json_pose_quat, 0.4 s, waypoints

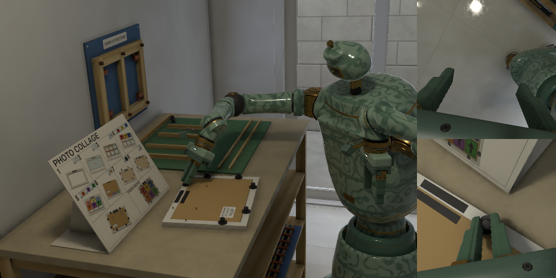R 709 -186 37, 58 4 -82, 7 -100 0, 13. L 400 363 132, 1 0 -100, -42 -91 0, 86. Base. Camera 1357 1347 791, -41 -84 -35, -89 45 -6
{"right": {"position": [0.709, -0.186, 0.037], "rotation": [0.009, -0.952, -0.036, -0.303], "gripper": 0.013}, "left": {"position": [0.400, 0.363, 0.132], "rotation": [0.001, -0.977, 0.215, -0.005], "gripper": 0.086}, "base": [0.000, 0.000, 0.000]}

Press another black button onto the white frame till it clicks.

{"right": {"position": [0.712, -0.187, 0.034], "rotation": [0.010, -0.953, -0.037, -0.301], "gripper": 0.000}, "left": {"position": [0.401, 0.363, 0.131], "rotation": [0.001, -0.977, 0.215, -0.004]}}
